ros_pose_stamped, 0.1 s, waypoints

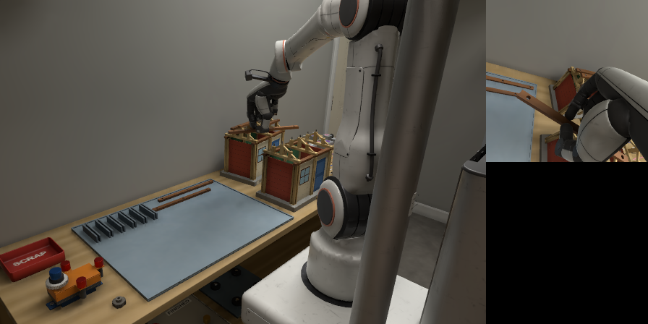R 544 -274 269, -1 1 -100, 90 -44 -1, 0, tips 24 52 154, 26 82 155, 9 64 90, -15 60 80, -31 59 72. Base. Camera -208 623 616, 63 -69 -36, -73 -68 4
pose: {position: {x: 0.5438, y: -0.2739, z: 0.2688}, orientation: {x: -0.848, y: -0.531, z: 0.000, w: 0.005}}
gripper: {position: 0.0000}
thumb: {thumb_x: 0.0243, thumb_y: 0.0520, thumb_z: 0.1537}
index: {index_x: 0.0257, index_y: 0.0820, index_z: 0.1554}
middle: {middle_x: 0.0093, middle_y: 0.0638, middle_z: 0.0896}
ring: {ring_x: -0.0146, ring_y: 0.0600, ring_z: 0.0798}
little: {little_x: -0.0314, little_y: 0.0593, little_z: 0.0721}
base: {forward: 0.0000, left: 0.0000, turn_left: 0.000}

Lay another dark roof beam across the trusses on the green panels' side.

pose: {position: {x: 0.5468, y: -0.2887, z: 0.2720}, orientation: {x: -0.831, y: -0.557, z: 0.000, w: 0.005}}
gripper: {position: 0.0003}
thumb: {thumb_x: 0.0260, thumb_y: 0.0649, thumb_z: 0.1475}
index: {index_x: 0.0275, index_y: 0.0701, index_z: 0.1493}
middle: {middle_x: 0.0093, middle_y: 0.0639, middle_z: 0.0896}
ring: {ring_x: -0.0144, ring_y: 0.0597, ring_z: 0.0802}
little: {little_x: -0.0305, little_y: 0.0587, little_z: 0.0729}
base: {forward: -0.0003, left: -0.0004, turn_left: 0.000}
